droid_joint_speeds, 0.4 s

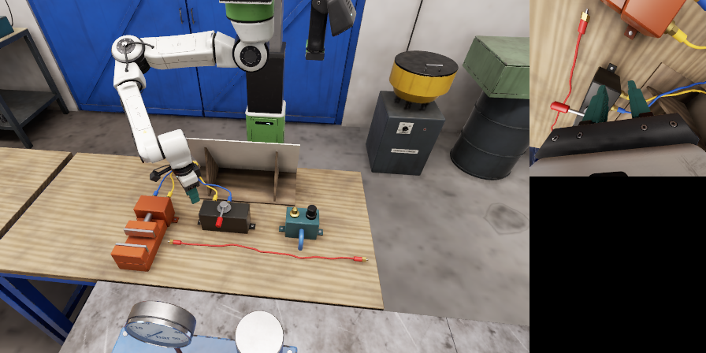R joints 84 92 -121 114 -98 62 82, 616 -176 135, -5 5 -100, -78 -63 0, 36. Torso joints 585. Base. Camera 1309 154 900, -73 -9 -68, -11 99 -1

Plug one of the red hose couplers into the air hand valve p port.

[-0.11, -0.26, 0.05, -0.50, 0.02, -0.01, 0.38, 0.62, 0.009, 0.000, 0.000, 0.000]
